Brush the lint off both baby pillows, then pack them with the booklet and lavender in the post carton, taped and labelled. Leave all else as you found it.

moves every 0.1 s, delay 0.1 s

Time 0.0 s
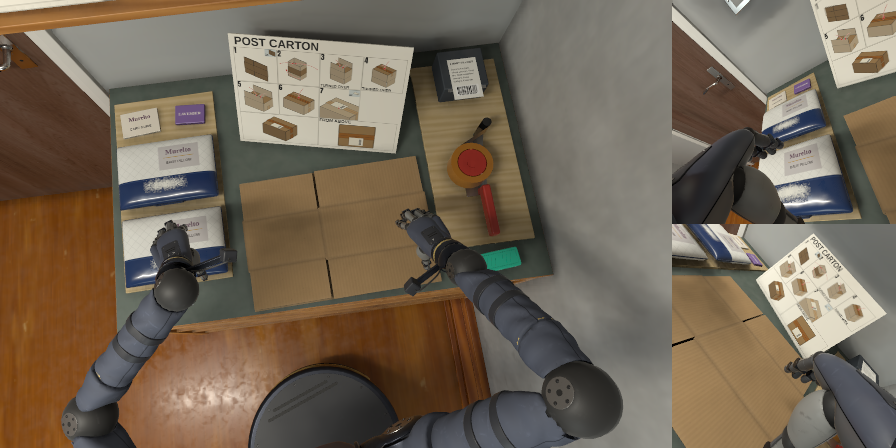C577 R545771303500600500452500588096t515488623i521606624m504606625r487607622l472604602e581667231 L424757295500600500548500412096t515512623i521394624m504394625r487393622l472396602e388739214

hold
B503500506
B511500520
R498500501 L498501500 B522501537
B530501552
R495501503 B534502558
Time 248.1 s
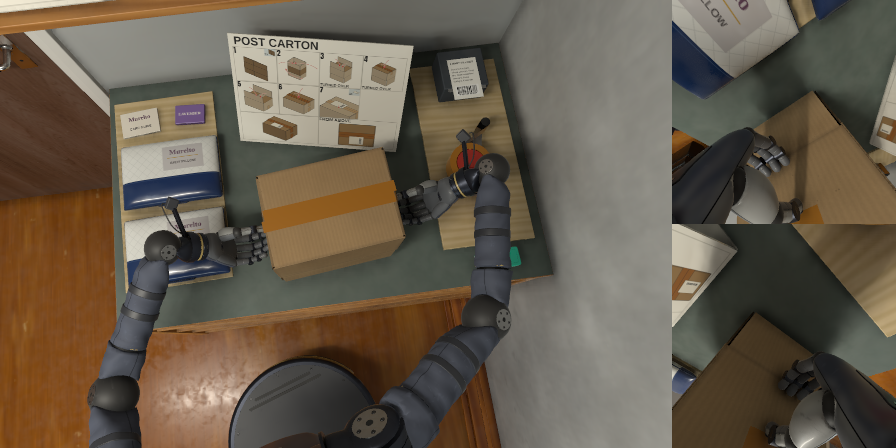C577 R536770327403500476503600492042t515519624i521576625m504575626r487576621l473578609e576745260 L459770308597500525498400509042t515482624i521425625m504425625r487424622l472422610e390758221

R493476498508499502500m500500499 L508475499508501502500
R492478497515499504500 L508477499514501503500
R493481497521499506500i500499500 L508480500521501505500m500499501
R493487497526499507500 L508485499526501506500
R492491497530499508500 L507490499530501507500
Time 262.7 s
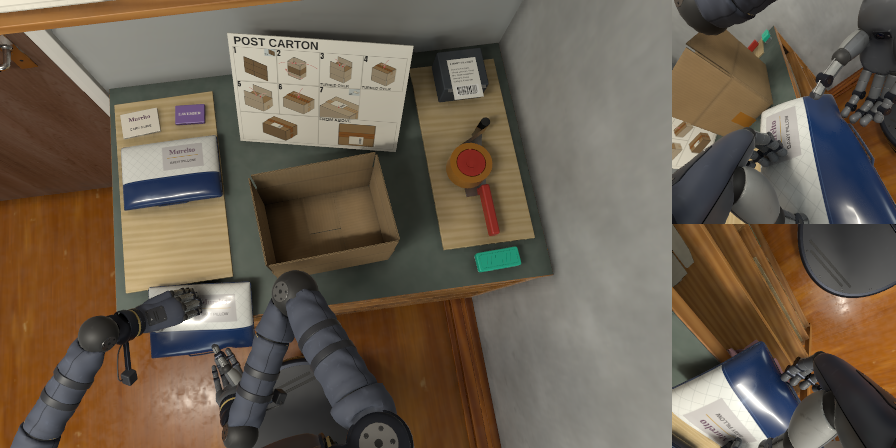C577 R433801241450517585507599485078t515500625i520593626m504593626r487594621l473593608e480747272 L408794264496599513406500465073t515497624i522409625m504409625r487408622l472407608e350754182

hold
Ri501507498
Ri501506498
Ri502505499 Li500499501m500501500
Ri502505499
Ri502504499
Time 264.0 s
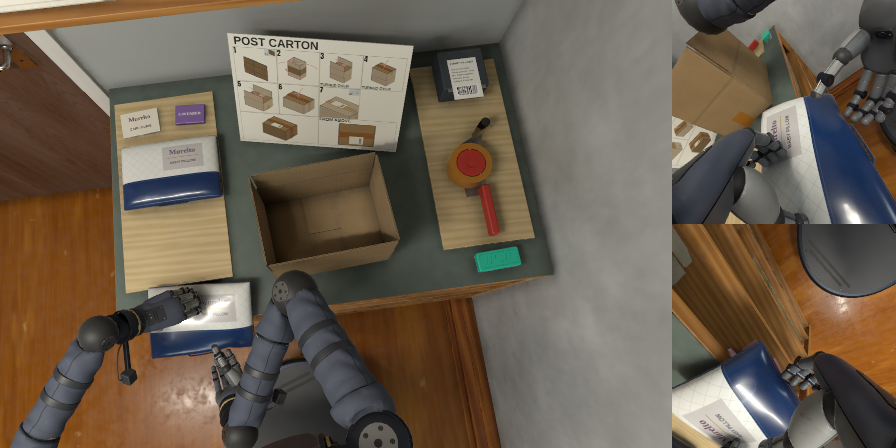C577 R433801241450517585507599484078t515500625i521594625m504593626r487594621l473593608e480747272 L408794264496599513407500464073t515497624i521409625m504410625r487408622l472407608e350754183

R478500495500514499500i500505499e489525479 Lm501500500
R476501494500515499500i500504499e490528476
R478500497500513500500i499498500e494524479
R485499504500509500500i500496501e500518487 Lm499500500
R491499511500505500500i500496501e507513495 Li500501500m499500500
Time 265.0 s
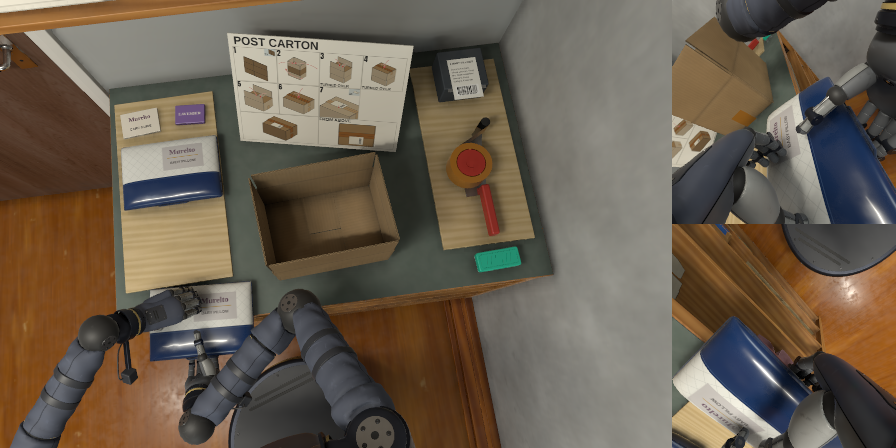C577 R421801250473518595504598483078t515500625i521594626m504593626r487594621l473593608e482762264 L408794264495599513407500464073t515497624i521409625m504410625r487408622l472407608e350754183

hold
hold
Rt500503500i500497500m500496500r500495500l500496502
Ri500496500r500494500l500495502
Rt500503500i500496500m500495500r500494500 Li500501500
Rt500503500i500496500m500495500r500494500l500495500
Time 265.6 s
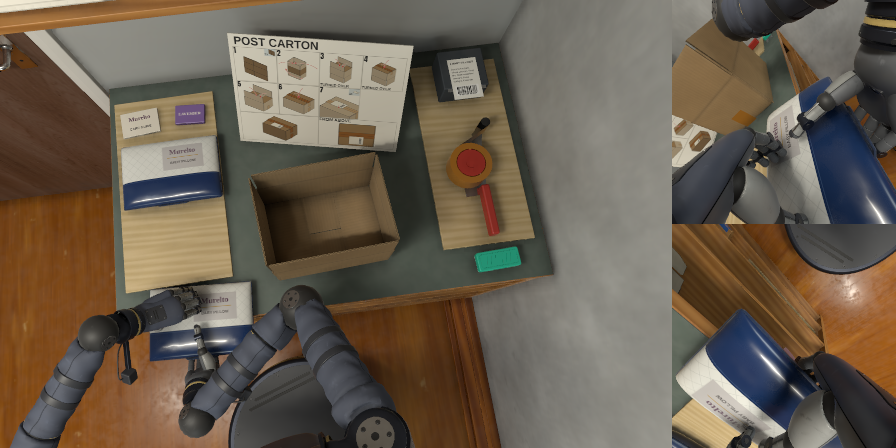C577 R421801252472518594504598483073t515502625i521591626m504590626r487590621l473591609e483760266 L408794264495599513407500464073t515497624i521409625m504410625r487408622l472407608e350754183

Rt500503500i500496500m500495500r500495500l500496500
Rt500503500i500496500m500495500r500495500l500497500
Rt500503500i500496500m500495500r500495500l499496500
Rt500503500i500496500m500495500r500495500l500495500
Rt500503500i500495500m500495500r500495500l500496500
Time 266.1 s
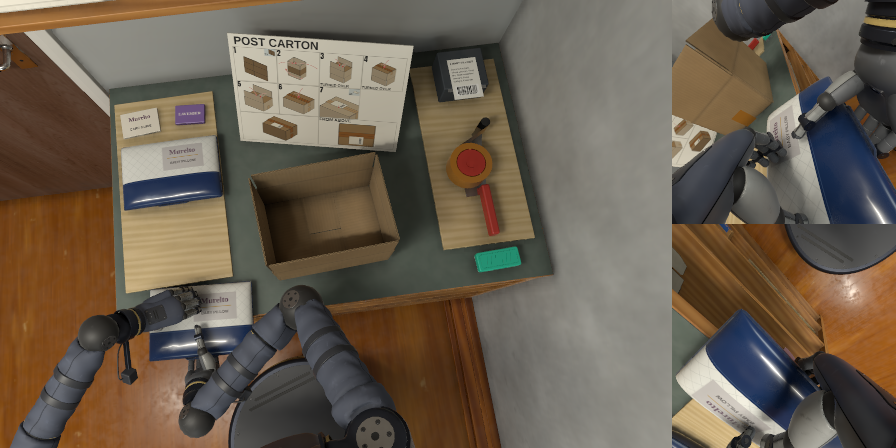C577 R421801252472518594504598483063t515506625i521585626m504583626r487582621l473585609e483760266 L408794264495599513407500464073t515497624i521409625m504410625r487408622l472407608e350754183

Rt500504500i500495500m500494500r500495500l500496500
Rt500504500i500495500m500494500r500495500l500495500 Li500501501
Rt500504500i500495500m500494500r500495500
Rt500504500i500495500m500494500r500495500l500496500
Rt500504500i500495500m500494500r500495500l500495500 Li500502500
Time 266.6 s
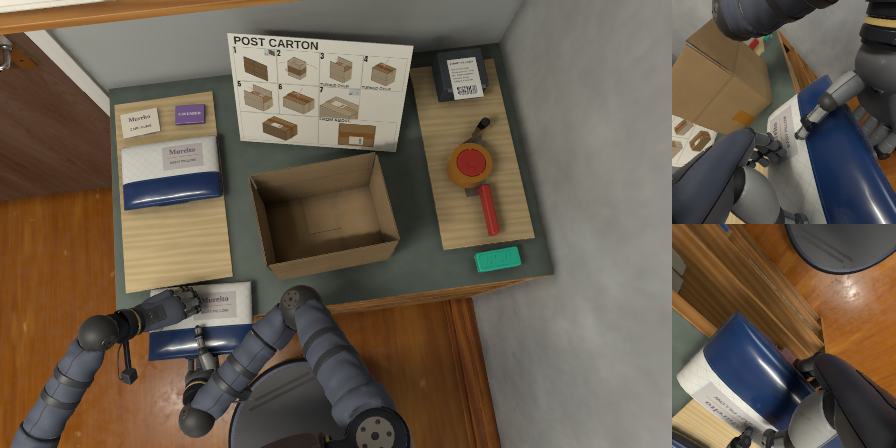C577 R421801252472518594504598483051t515512625i521578626m504576626r487576621l473577609e483760266 L408794264495599513407500464073t515497624i521409626m504410625r487408622l472407608e350754183

Rt500505500i500494500m500493499r500495500l500495500
Rt500505500i500494500m500493499r500495500l500495500
Rt500506500i500494500m500493499r500495500l500495500
Ri500494500r500495500l500495500 Li501501500
Rt500507499i500493499m500493499r500495500l500495500
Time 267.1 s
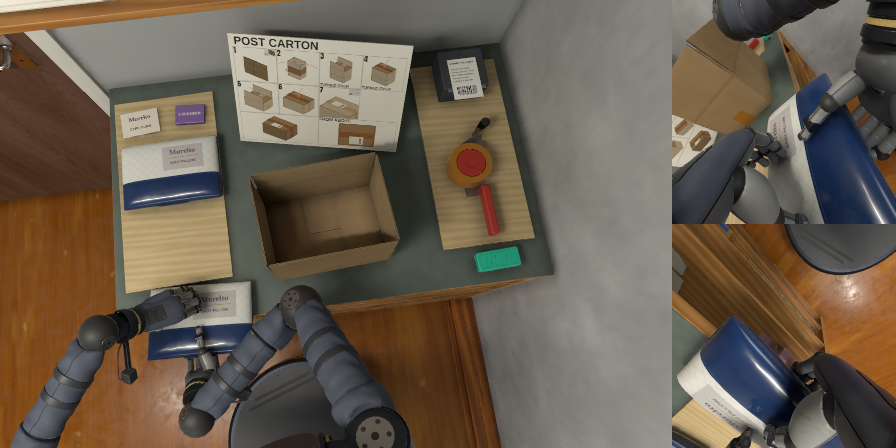C577 R421801252472518594504598483039t515516625i521570626m504570626r487569622l473570609e483760266 L408794264495599513407500464073t515497624i520409626m504410625r487408622l472407608e350754183

Rt500503499i500493499m500493499r500494500l500495500
Ri500493499m500493499r500494500l500495500 Li502502500
Rm500493499r500494500l500494500
Rt500504500i500494500m501493499r500493499l500494500
Rt500504500i500499500m501493499r500493499l500494500
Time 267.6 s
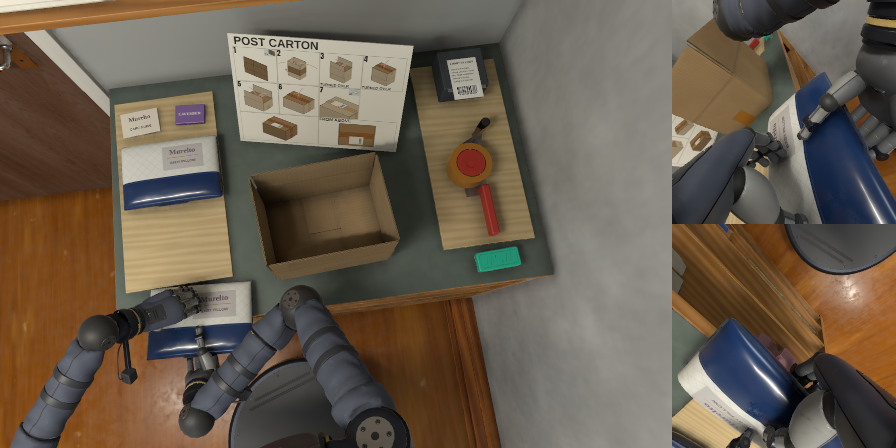C577 R421801252472518594505598483037t515514625i521566626m503565626r487563622l472564610e483760266 L408794264495599513407500464073t514497624i521409625m504410625r487408622l472407608e350754183

Rt500508499i500497499m500497498r501495499l500497499
Rt500517498i499493498m500495498r501496499l501498499 Lt501499500
Rt501524496i499489497m500493497
Rt501525495i499488496
Rm501492497l500497500 Lt502500500
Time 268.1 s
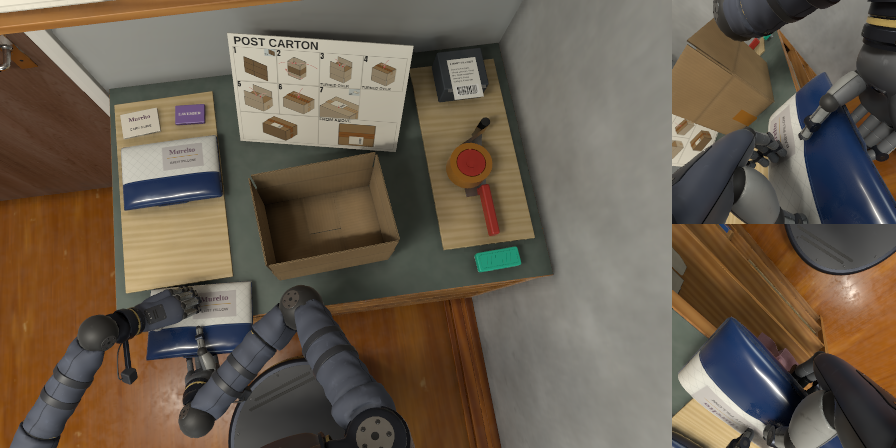C577 R421801252472518594505598483031t516517624i521563625m504563626r487560622l473560609e483760266 L408794264495599513407500464072t514497624i521409625m504410625r487408622l472407608e350754183

Rt500521496i500489497
hold
Rm500492498l500497500
Rt501520495i500488496m500491497l500496500
Ri500488497
Rt501521495m500491497l501496499
Ri499488497m500491497 Lt501500501
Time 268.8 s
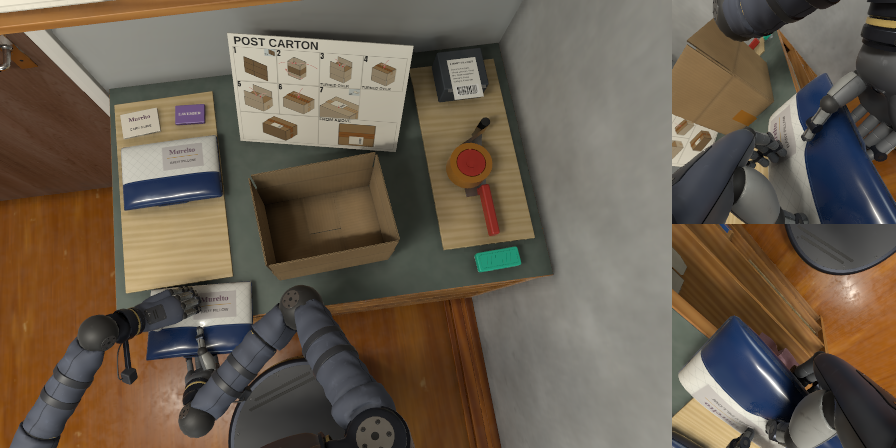C577 R421801252472518594505598483024t516522624i521561626m504561626r487560622l472557610e483760266 L408794264495599513407500464072t515497624i521409625m504410625r487408622l472407608e350754183

Rm500490497 Li500501501
Rt501522495i499487496
Rm501490496r500497499 L500500499t501500500
Rm501490496 L500485501r500505500l501505501
Rt501523495i500487496 L499467504501500501500t500494500i500504500m500502500r500506500
L495468518504500503500t500489500i500506500m500504500l500504501
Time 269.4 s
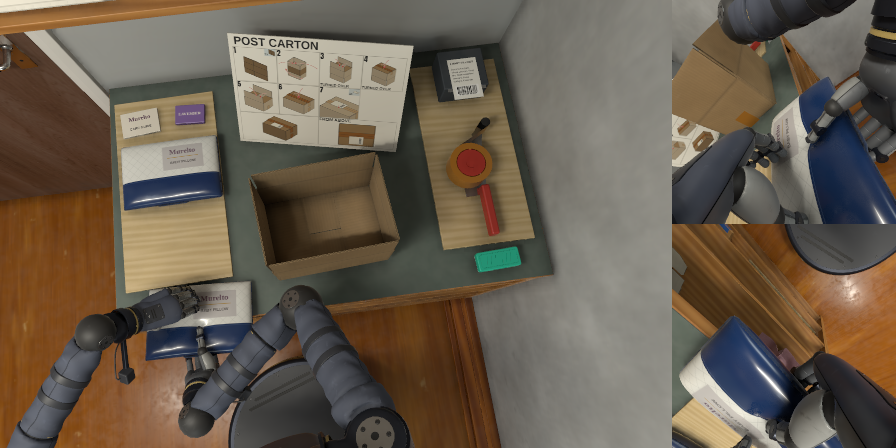C577 R421801252472518594505598483022t516522625i521559626m504559627r487559622l472556610e483760266 L407789265495599513407500464071t515496625i521410626m504410625r487411622l473410608e350753183

R500499500t500523494m501490496 L491483533508499504500t500488500i500506500
R500489500i499486496m501489496r501497499 L489495545512499505500t500505500i500496500m500498500r500495500l500498500
R500475500t500523494 L487500550513498506500
R499464501499500500500t500524494 L486502550514498506500t500510499i500495499
R497459503498500500500i498486495m500489495r500498499e491475510 L486502550514498506500l500498500
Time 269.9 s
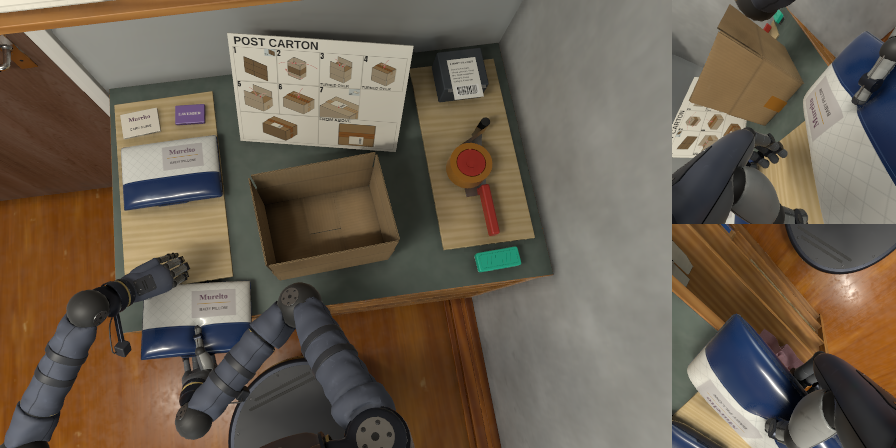C577 R421794252472518594504598482021t517522625i522558627m504558628r488558622l472556609e482758267 L401783286486594530408498461070t515495625i521410626m504410625r487410622l473410609e353750193

R495454507498501500500e487460515 L486502551514498506500
R493450509497501499500t500525494i499485495e488453516 L486503551514499506500l500498499
R492448511495500499500e492450515 L485504551515499506500
R491446511495500499500m501489495e494442514 L486503551515498506500
R491445512495501499500t500525493m501488495e497438511 L486502551514498507500
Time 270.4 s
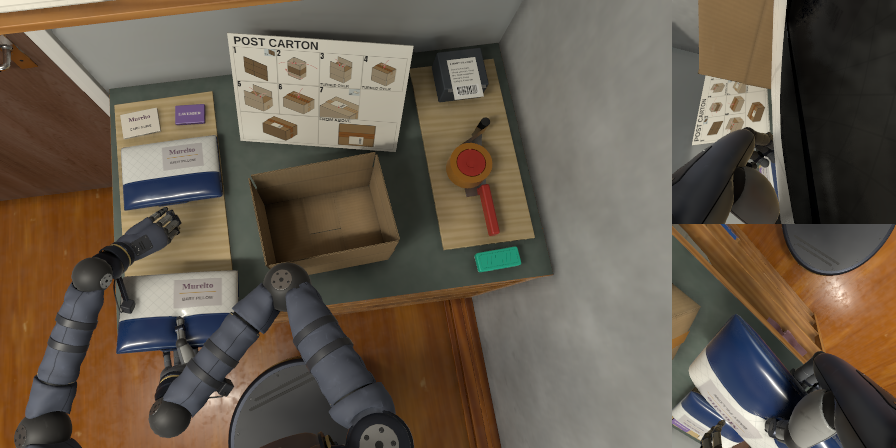C577 R418768256473525593505597475020t517523625i522558627m504558628r488557621l472555609e477737274 L393784315475582552409499459072t515497624i521410625m504409625r487409622l473411609e361751205

R491445511495501499500 L486502551514498507500
R493447512495501499500e506434504 L486503551515498506500
R494448512495500499500e512422501 L487504550514498506500
R499449514495500499500e519431498 L491502533510499505500
R506454516494500499500i498486495e526444498 L498500512
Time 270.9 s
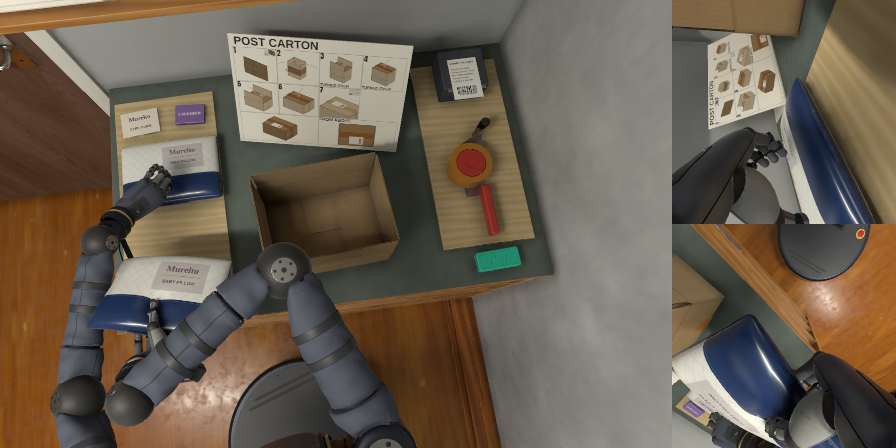C577 R414739263475535590508594466020t517522625i522557626m504558628r488558621l472556609e479702277 L385785342465564568411500455072t515497624i521410625m504409625r487409622l473411609e377748220

R517460519494500500500e536456502 L500499502
R526467522494500500500e541475507
R536474526494500499500e546491512
R542478528494500499500e550499513
R545482527493499499500e552502511
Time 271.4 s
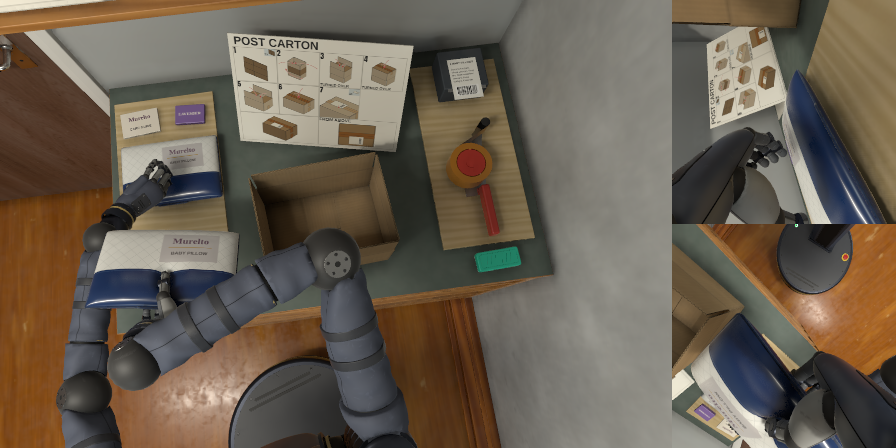C577 R427721274475546585510589455020t517523625i520558627m504557628r488557621l472555609e498683280 L385785344465562570411499455072t515497624i521410625m504409625r487409622l473411609e380748222

R546485525493499498500e555496505
R548489524493499497500e556496500
R549492524492499497500e554505499
R549494524491498498500e551514499
R549495524491498498500e548514496
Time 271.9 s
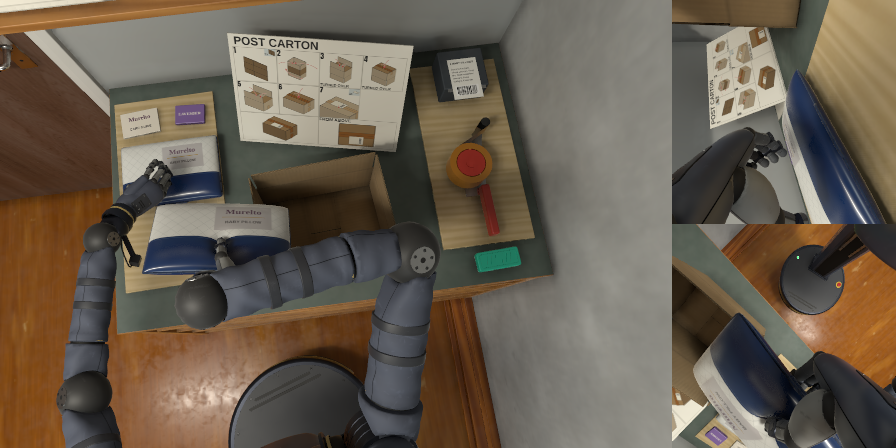C577 R453715288475559577514581442020t517523625i520558627m504557628r488557621l472555609e529684282 L385785344465562570411499455072t515497624i521410625m504409625r487409622l473411609e380748222

R550496524491498497500
R550495523492498497500e543510489
R549495523492498497500e540504485
R549495523492499497500e535502484
R550496524492499497500e530504485
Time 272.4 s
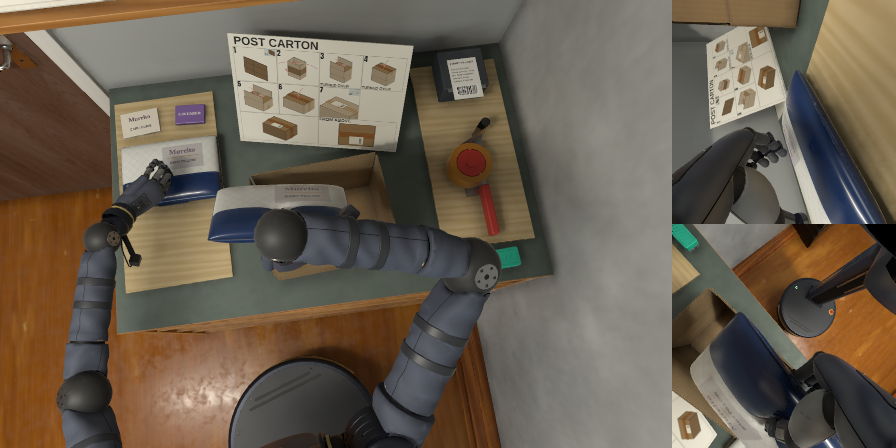C577 R481713300474572564520569431020t517523625i520558627m504557628r488557621l472555609e554690278 L385785344465562570411499455072t515497624i521410625m504409625r487409622l473411609e380748222

R548496524492498497500e525503486
R532497515494498498500e515500490
R512498505
hold
hold
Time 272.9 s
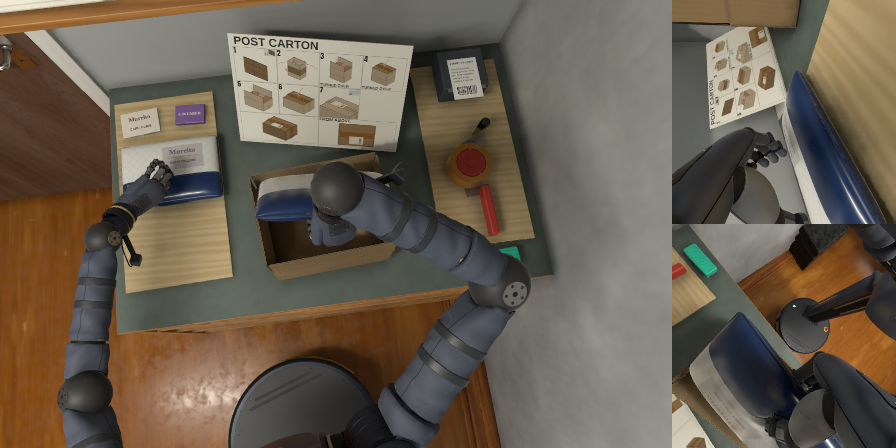C577 R498712308474579556524561424020t517523625i520558627m504557628r488557621l472555609e565691271 L385785344464562570411499455072t515497624i521410625m504409625r487409622l473411609e380748222

hold
hold
hold
hold
hold
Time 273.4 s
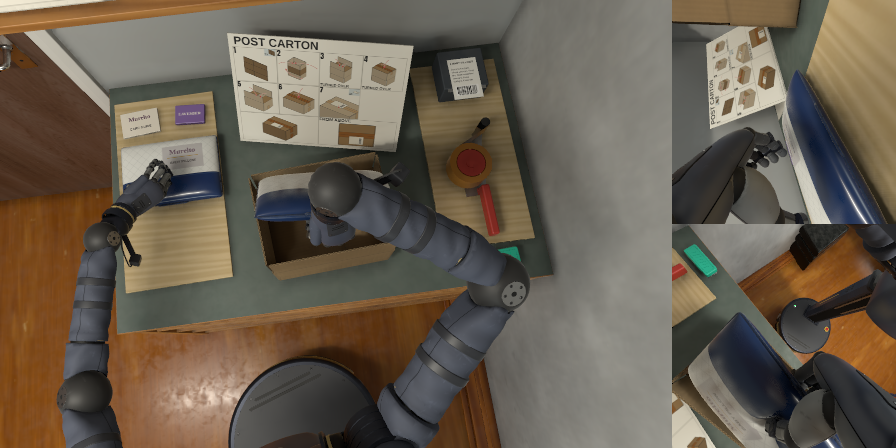C577 R498712308475579556524561425020t517523625i520558627m504557628r488557621l472555609e564691272 L385785344464562570411499455072t515497624i521410625m504409625r487409622l473411609e380748222

hold
hold
hold
hold
hold
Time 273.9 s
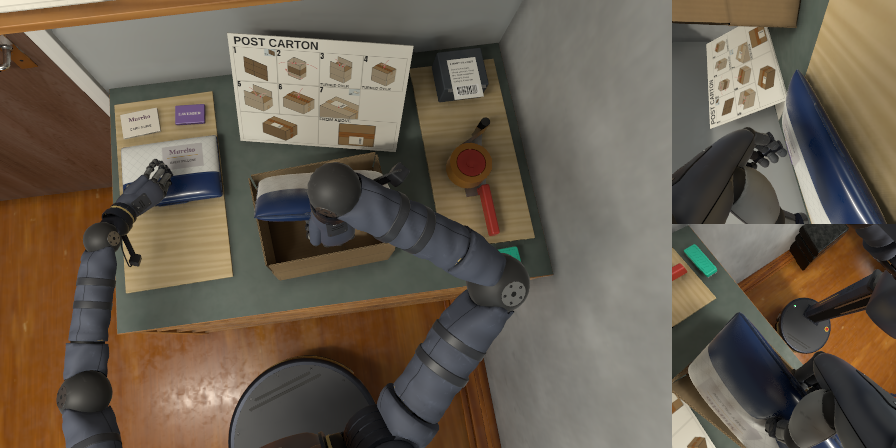C577 R498712308475579556524561425020t517523625i520558627m504557628r488557621l472555609e564691272 L385785344464562570411499455072t515497624i521410625m504409625r487409622l473411609e380748222

hold
hold
hold
hold
hold
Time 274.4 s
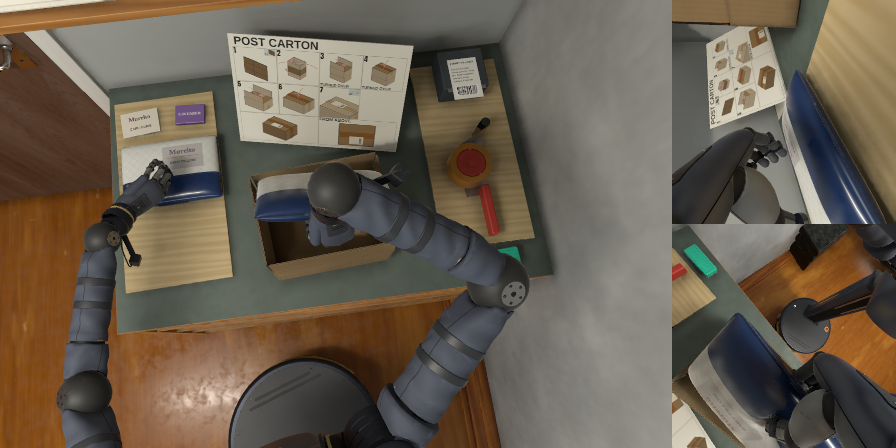C577 R498712308475579556524561425020t517523625i520558627m504557628r488557621l472555609e564691272 L385785344464562570411499455072t515497624i521410625m504409625r487409622l473411609e380748222

hold
hold
hold
hold
hold
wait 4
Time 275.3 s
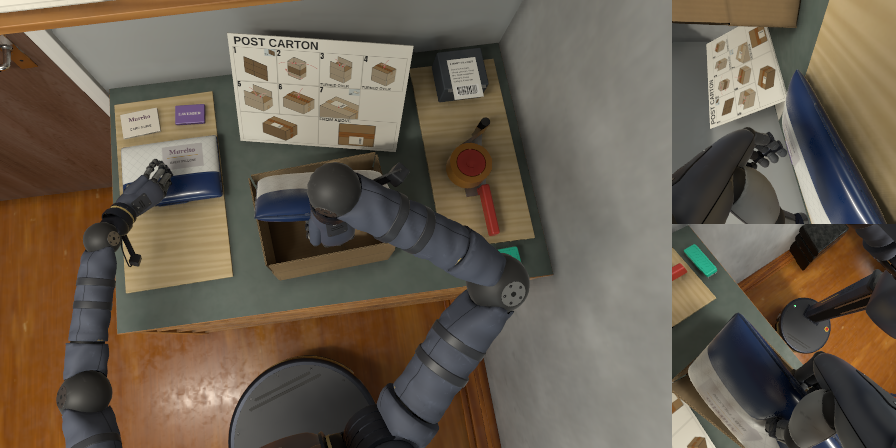C577 R497712308475579556524561425020t517523625i520558627m504557628r488557621l472555609e564691272 L385785344464562570411499455072t515497624i521410625m504409625r487409622l473411609e380748222

hold
hold
hold
hold
hold
hold
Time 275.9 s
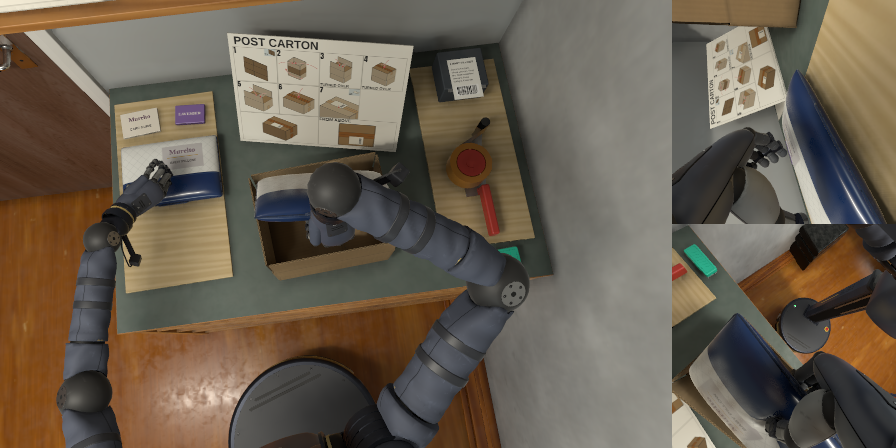C577 R497712308475579556524561425020t517523625i520558627m504557628r488557621l472555609e564691272 L385785344464562570411499455072t515497624i521410625m504409625r487409622l473411609e380748222

hold
hold
hold
hold
hold
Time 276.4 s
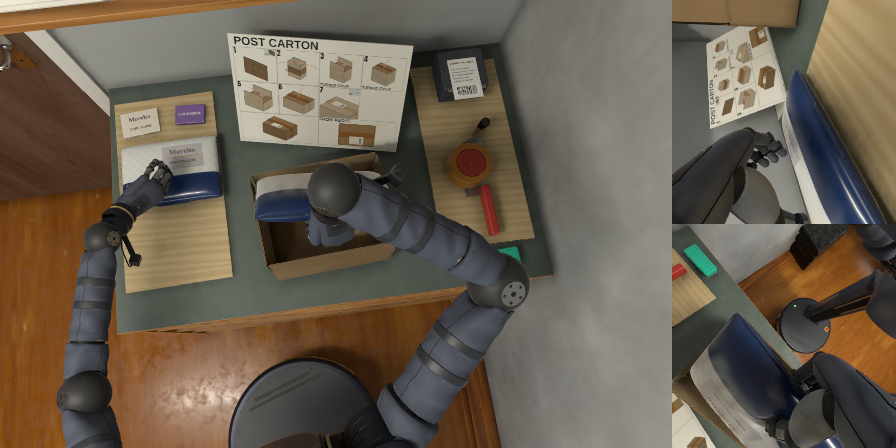C577 R497712308475579556524561425020t517523625i520558627m504557628r488557621l472555609e564691272 L385785344464562570411499455072t515497624i521410625m504409625r487409622l473411609e380748222

Rt500525493
hold
hold
hold
hold
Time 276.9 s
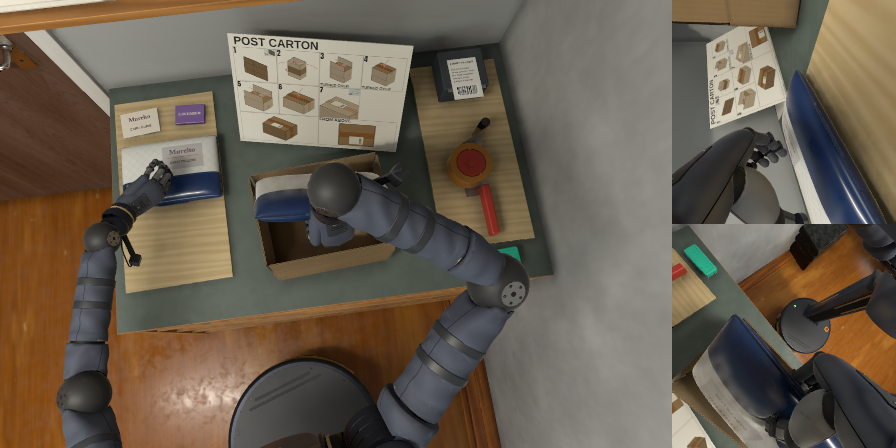C577 R497712308475579556524561425019t517523625i520558627m504557628r488557621l472555609e564691272 L385785344464562570411499455072t515497624i521410625m504409625r487409622l473411609e380748222

hold
hold
hold
hold
hold
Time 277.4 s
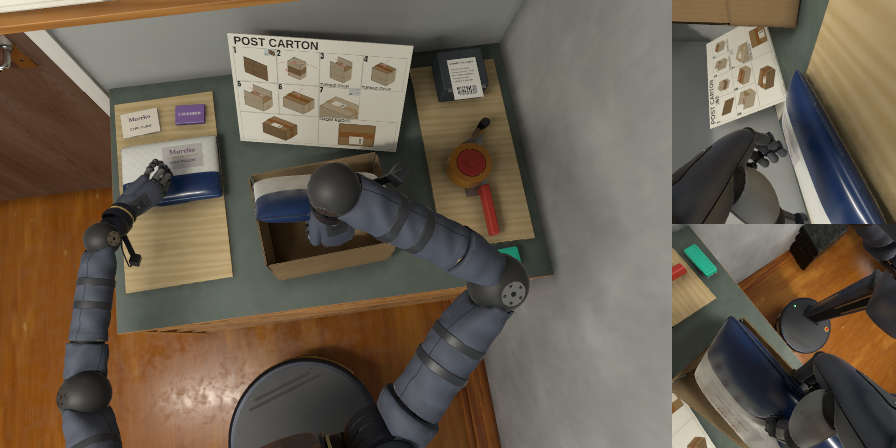C577 R497712308475579556524561425019t517523625i520558627m504557628r488557621l472555609e564691272 L385785344464562570411499455072t515497624i521410625m504409625r487409622l473411609e380748222

hold
hold
hold
hold
hold
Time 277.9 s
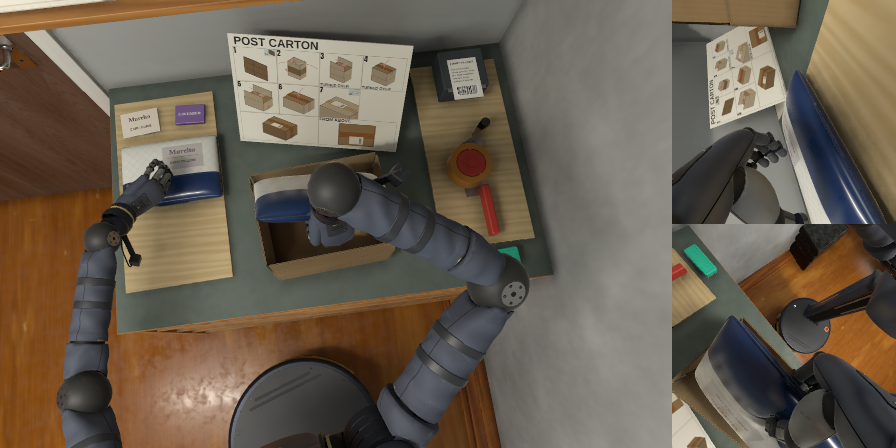C577 R497712308475579556524561425019t517523625i520558627m504557628r488557621l472555609e564691272 L385785344464562570411499455072t515497624i521410625m504409625r487409622l473411609e380748222

hold
hold
hold
hold
hold
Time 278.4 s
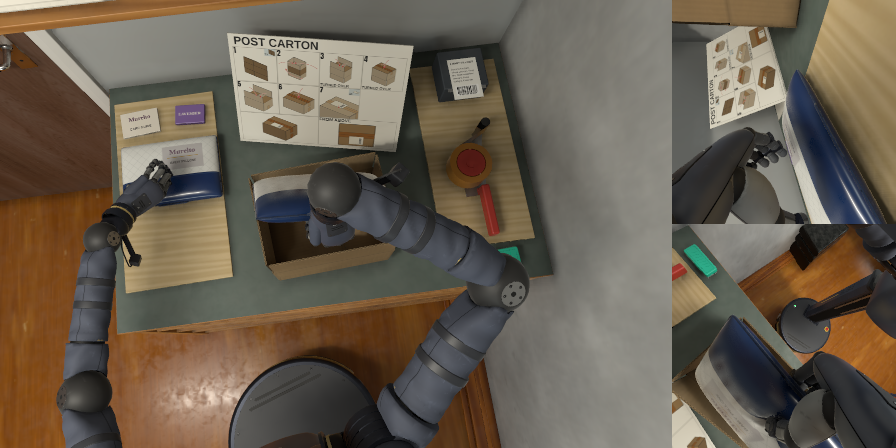C577 R497712308475579556524561425019t517523625i520558627m504557628r488557621l472555609e564691272 L385785344464562570411499455072t515497624i521410625m504409625r487409622l473411609e380748222

hold
hold
hold
hold
hold
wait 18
